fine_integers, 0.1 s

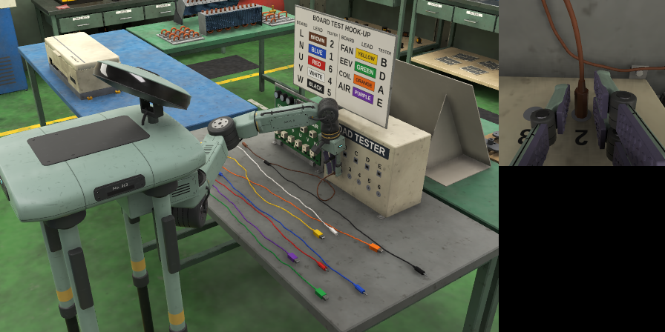R 833 30 940, 20 0 -98, -1 100 0, 22. Base. Camera -327 -1225 1900, 47 74 -49, 84 -54 -2
83320,3020,93955,-131,29435,-8,2190,0,0,0

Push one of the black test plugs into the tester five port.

82955,3013,94209,-135,29435,-10,2193,29,1,-1
